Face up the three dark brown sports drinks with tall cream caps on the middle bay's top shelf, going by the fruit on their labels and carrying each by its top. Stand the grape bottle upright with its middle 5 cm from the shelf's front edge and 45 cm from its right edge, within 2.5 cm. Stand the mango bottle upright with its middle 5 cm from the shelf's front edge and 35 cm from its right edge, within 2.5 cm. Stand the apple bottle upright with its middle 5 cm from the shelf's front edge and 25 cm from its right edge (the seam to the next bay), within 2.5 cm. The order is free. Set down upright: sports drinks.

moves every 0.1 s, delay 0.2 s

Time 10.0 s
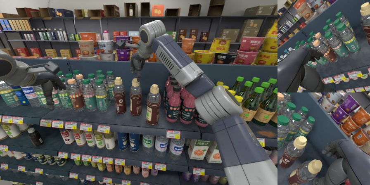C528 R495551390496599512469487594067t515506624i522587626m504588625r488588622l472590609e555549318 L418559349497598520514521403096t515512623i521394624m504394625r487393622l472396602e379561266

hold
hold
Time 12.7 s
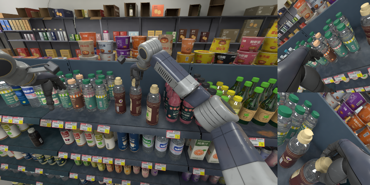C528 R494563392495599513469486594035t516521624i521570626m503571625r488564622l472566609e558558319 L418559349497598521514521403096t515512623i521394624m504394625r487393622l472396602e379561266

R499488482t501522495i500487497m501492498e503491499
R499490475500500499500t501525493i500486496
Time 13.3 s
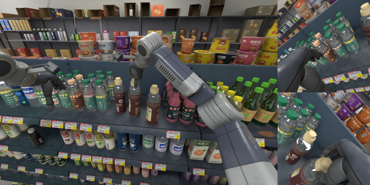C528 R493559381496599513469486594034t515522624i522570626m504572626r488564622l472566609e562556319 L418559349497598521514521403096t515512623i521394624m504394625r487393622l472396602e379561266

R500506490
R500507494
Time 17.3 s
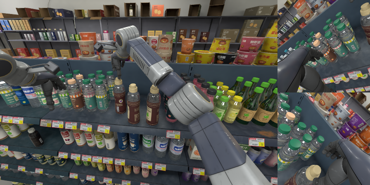C528 R470550397491597521462477590067t515506624i521588626m504587626r488588622l472589609e535546316 L418559349497598521514521403096t515512623i521394624m504394625r487393622l472396602e379561266

R503518497499500500500t500505500m500495500r500495500l500497500
R504524498i500497500l500498500
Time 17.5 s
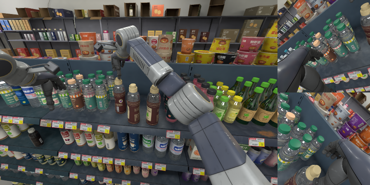C528 R470552397491597521462477589066t515506624i521587626m504587626r488587622l472588610e536547317 L418559349497598521514521403096t515512623i521394624m504394625r487393622l472396602e379561266

R503525498499499500500t500504500i500496500m500494500r500495500l500501499
R502520498t500504500m500494500r500495500l499503498
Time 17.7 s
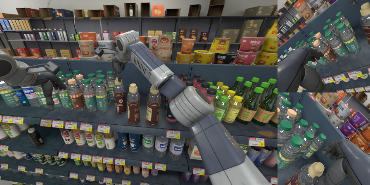C528 R471556397491598520462478590060t515509624i521585626m504584626r488584622l473584611e537549317 L418559349497598521514521403096t515512623i521394624m504394625r487393622l472396602e379561266

R501512498t500504500i500496500m500494500r500495500l499504498
R501505498t500504500i500496500m500494500r500495500l499508498
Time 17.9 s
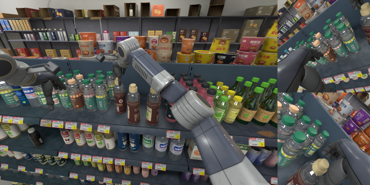C528 R471562396491598519461479590054t515512624i521583626m504579626r488581622l474582611e540555319 L418559349497598520514521403096t515512623i521394624m504394625r487393622l472396602e379561266

Rt500504500i500495500m500494500r500495500
Rt500504500i500495500m500494500r500495500
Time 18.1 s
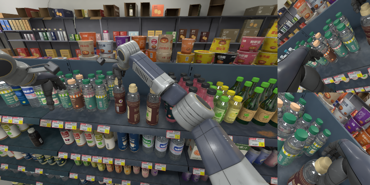C528 R471564396491598519461479590049t515514624i521581626m504576626r488578622l473584611e540556319 L418559349497598520514521403096t515512623i521394624m504394625r487393622l472396602e379561266

Rt500504500i500495500m500494500r500495500
Rt500504500i500494500m500499499r500495500
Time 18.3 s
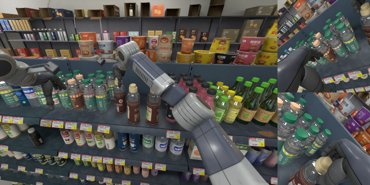C528 R471564397491598520461479590044t515517625i521577626m504573626r488575622l473590609e540556319 L418559349497598521514521403096t515512623i521394624m504394625r487393622l472396602e379561266

Rt500504500i500494500r500495500
Rt500499500i500494500r500495500
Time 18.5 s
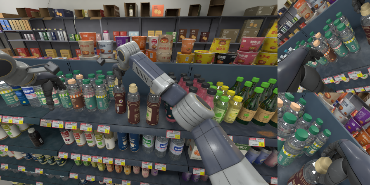C528 R471563397491598520461479590040t515518625i521575626m504571626r488572622l472590609e540556319 L418559349497598521514521403096t515512623i521394624m504394625r487393622l472396602e379561266

Rt500500499i500498500r500496500
Rt500509498i500495498m500496499
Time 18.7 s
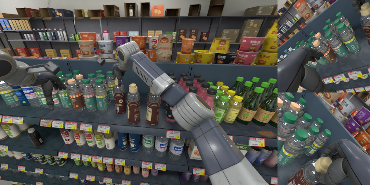C528 R471564396491598519461479590038t515519625i521572626m504573626r488568622l472590609e540556319 L418559349497598520514521403096t515512623i521394624m504394625r487393622l472396602e379561266

Rt501519496i500491497m500494498
Rt501514498i500492498m500495499
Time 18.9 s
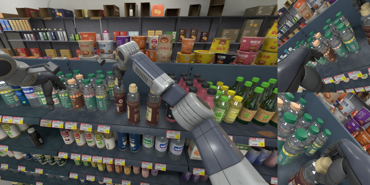C528 R471564396491598519461479590038t515519624i521571626m504572625r488566622l472590609e540556319 L418559349497598520514521403096t515512623i521394624m504394625r487393622l472396602e379561266

Rt501514498i500491499m500495499
Rt501515497i499490498m500494499
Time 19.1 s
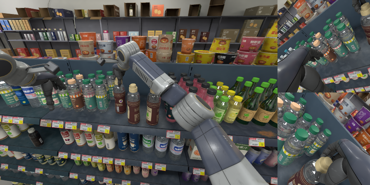C528 R471564396491598519461479590035t515521624i521570625m504572625r488566622l472590609e540556319 L418559349497598520514521403096t515512623i521394624m504394625r487393622l472396602e379561266

Rt501517497i499489498r500499500
R503498499t501518496m500493498r500498500
Ri500488497
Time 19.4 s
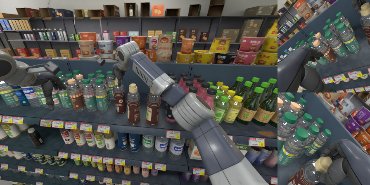C528 R471564396491598519461479590035t515521624i521570626m504572625r488566622l472590609e540556319 L418559349497598521514521403096t515512623i521394624m504394625r487393622l472396602e379561266

hold
Rt501519496
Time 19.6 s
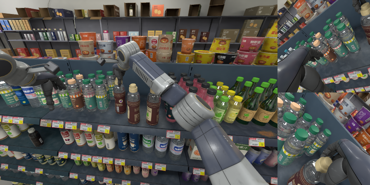C528 R471564397491598519461479590035t515521624i521570626m504571625r488565622l472590609e540556319 L418559349497598521514521403096t515512623i521394624m504394625r487393622l472396602e379561266

hold
hold
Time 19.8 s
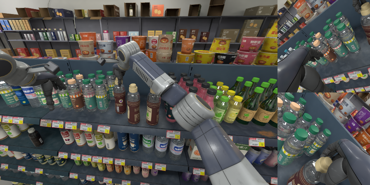C528 R471564397491598519461479590034t515521624i521570625m504571625r488564622l472590609e540556319 L418559349497598520514521403096t515512623i521394624m504394625r487393622l472396602e379561266

R502494497
R502490496
R500487491500500500500t502521495m501493498
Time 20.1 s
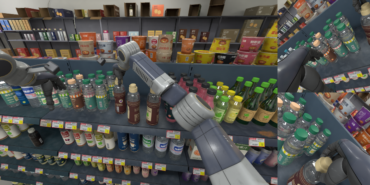C528 R471563396492598519461479590035t515521624i521570625m504571625r488564622l472590609e540555319 L418559349497598520514521403096t515512623i521394624m504394625r487393622l472396602e379561266

R499487484t502523494i499487497m501492498l500499500
R498489475499500499500t502524493i499486496e504495499
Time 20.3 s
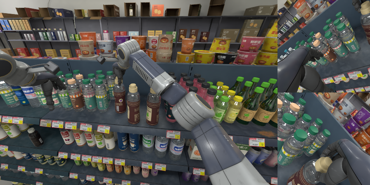C528 R471561395492598519461479590035t515521624i521570625m504571625r488564622l472590609e540554318 L418559349497598520514521403096t515512623i521394624m504394625r487393622l472396602e379561266

R498493470e508497500
R498496470499500499500m500491497l500498500e507499500
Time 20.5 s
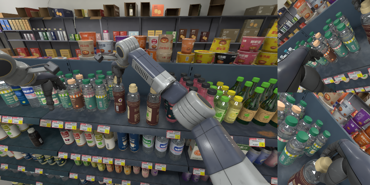C528 R470559391492598518461480590034t515521624i521570626m504571626r488564622l473589609e541553318 L418559349497598520514521403096t515512623i521394624m504394625r487393622l472396602e379561266

R499498473
R499501479
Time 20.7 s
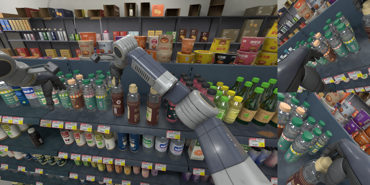C528 R469559385493598518461481590034t515522624i521570625m504572626r488564622l472588609e543553319 L418559349497598521514521403096t515512623i521394624m504394625r487393622l472396602e379561266

R500505486
R501507491499500499500l500499500
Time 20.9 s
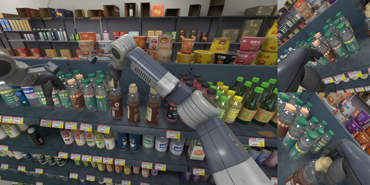C528 R468559380493598518461481590034t515522624i521570625m504571626r488564622l473587609e545554319 L418559349497598520514521403096t515512623i521394624m504394625r487393622l472396602e379561266

R501507494
R501505497
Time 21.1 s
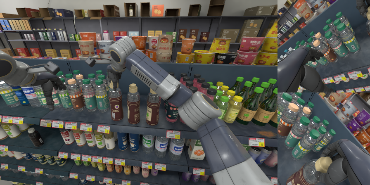C528 R468562378494598517461482590034t515522624i521570625m504571626r488564622l473586609e545555319 L418559349497598520514521403096t515512623i521394624m504394625r487393622l472396602e379561266

R502504498
Rl500499500
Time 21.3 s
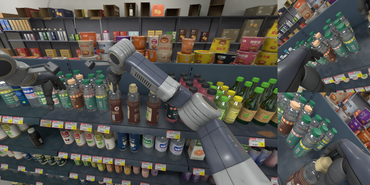C528 R468563378494598517461482590034t515522624i521570625m504571626r488564622l473586609e545556319 L418559349497598520514521403096t515512623i521394624m504394625r487393622l472396602e379561266

hold
R502500499
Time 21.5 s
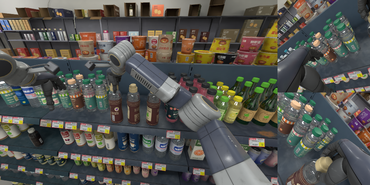C528 R468564378494598517461482590034t515522624i521570625m504571625r488564622l473585609e546557320 L418559349497598521514521403096t515512623i521394624m504394625r487393622l472396602e379561266

hold
R501501499t501518496i499489498m501493498l500499500
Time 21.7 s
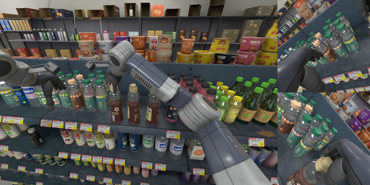C528 R468564378494598517461482590034t515522624i521570625m504571625r488564622l473585609e546557320 L418559349497598521514521403096t515512623i521394624m504394625r487393622l472396602e379561266

Rt500506499i500496499m500498499
R502500499t500499500i500501500m500501500r500501500l500501500
R502499500t500498500i500502500m500502500r500503500l500502500
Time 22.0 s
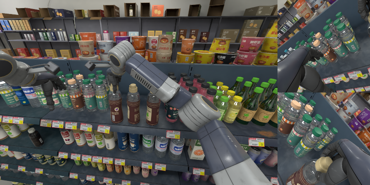C528 R468564378494598517461482590035t515521624i521570626m504572625r488564622l473584609e545557320 L418559349497598521514521403096t515512623i521394624m504394625r487393622l472396602e379561266

R502498500t500497500i500503500m500503500r500504500l501502500
R502498499t500497500i500504500m500504500r500505500l500505500
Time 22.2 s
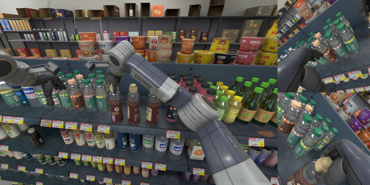C528 R468564378494598517461482590038t515519624i521571626m504573625r488565622l472585609e545557320 L418559349497598521514521403096t515512623i521394624m504394625r487393622l472396602e379561267

R502496498t500489500i500512500m500511500r500519500l500510498
R502488498t499479499i500519500m500518500r500519501l499515494
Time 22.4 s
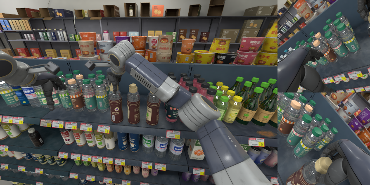C528 R468563378494598517461482590042t516517624i521574626m504575625r488568622l473587609e545557320 L418559349497598520514521403096t515512623i521394624m504394625r487393622l472396602e379561266

R502479498t499472498i500522500m500521500r500524500l500514494
R501473494t500481499r500518499
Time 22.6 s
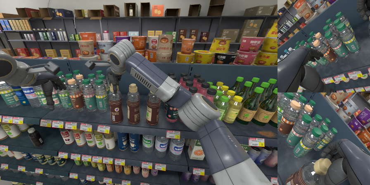C528 R468561378494598517461482590061t515508624i521583626m504584626r488582622l473595607e545555319 L418559349497598520514521403096t515512623i521394624m504394625r487393622l472396602e379561266

R501472489t500495500l499505497
R499479478501500501500t500505501r500505499l500499500e500487497
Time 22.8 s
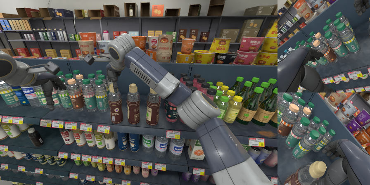C528 R468556377494598517461482590091t515490623i521597626m504596626r488594622l472603603e543552319 L418559349497598520514521403096t515512623i521394624m504394625r487393622l472396602e379561266

R498487467l500496502
R499493460l500496503
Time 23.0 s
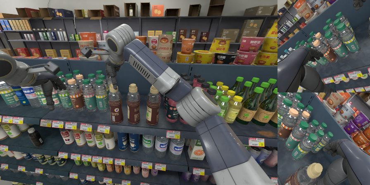C528 R467551373493598517461481590091t515492624i521598626m504598626r488599621l472603602e543549318 L418559349497598521514521403096t515512623i521394624m504394625r487393622l472396602e379561266

R499496459501500500500l500499501
R499497468l500498501
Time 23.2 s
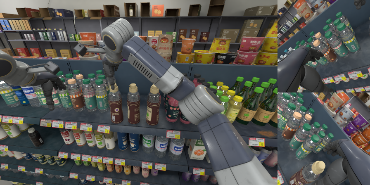C528 R467549365493598518461481590088t515495624i521598626m504598626r488599621l472601604e544548318 L418559349497598520514521403096t515512623i521394624m504394625r487393622l472396602e379561266

R500498480
R500499490
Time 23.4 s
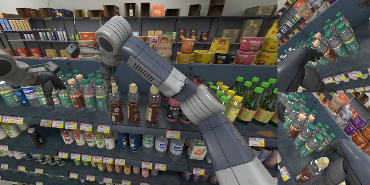C528 R466549358493598519461480590088t515495624i521598626m504598626r488599621l472600605e545548318 L418559349497598521514521403096t515512623i521394624m504394625r487393622l472396602e379561267

Rl500499501
Rl501498501
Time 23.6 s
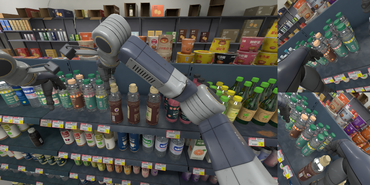C528 R466549356493598519461480590088t515495624i521598626m504598626r488599621l472599605e544548318 L418559349497598521514521403096t515512623i521394624m504394625r487393622l472396602e379561267

Rl500499500
Rl500501500
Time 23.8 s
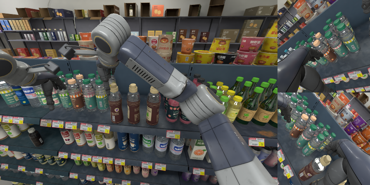C528 R466549356493598519461480590088t515495624i521598626m504598626r488599621l472598606e544548318 L418559349497598520514521403096t515512623i521394624m504394625r487393622l472396602e379561266

Rl500501500
Rl500502500
hold
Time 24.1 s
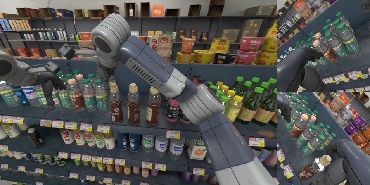C528 R466549356493598519461480590088t515495624i521598626m504598626r488599621l472598605e544548318 L418559349497598520514521403096t515512623i521394624m504394625r487393622l472396602e379561266

hold
hold
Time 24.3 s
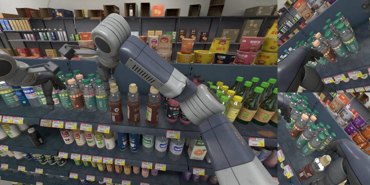C528 R466549356493598519461480590088t515495624i521598626m504598626r488599621l472598605e544548318 L418559349497598521514521403096t515512623i521394624m504394625r487393622l472396602e379561266

R502499499
hold
